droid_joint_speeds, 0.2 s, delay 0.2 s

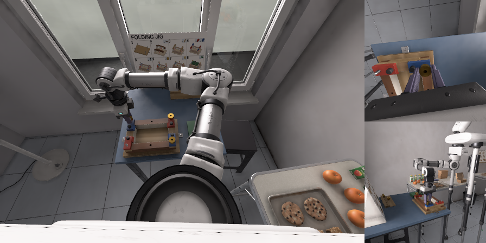R joints 21 90 -92 110 -91 88 165, 634 263 92, 1 0 -100, 97 23 1, 28. Torso joints 627. Base. Head 1 55. Camera 242 2 628, 58 1 -82, 2 -100 0

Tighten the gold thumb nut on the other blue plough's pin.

[0.02, 0.03, -0.02, 0.03, -0.01, -0.06, -2.06, 0.65, 0.000, 0.000, 0.000, 0.00, 0.00, 0.00]
